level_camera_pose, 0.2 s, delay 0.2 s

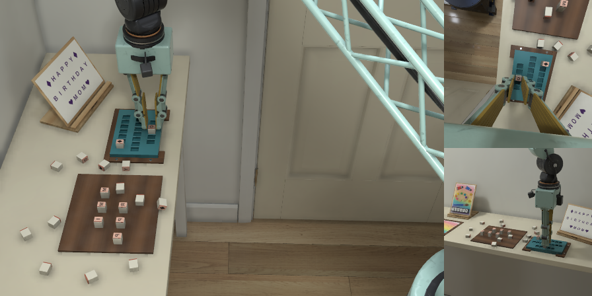R -163 977 1103, 0 100 0, -100 0 2, 22. Base. Camera 1035, 1 70 71, 100 -1 0
R459744526500600500400500502022 B500500500

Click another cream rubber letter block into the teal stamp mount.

R459743524500600500400500502012
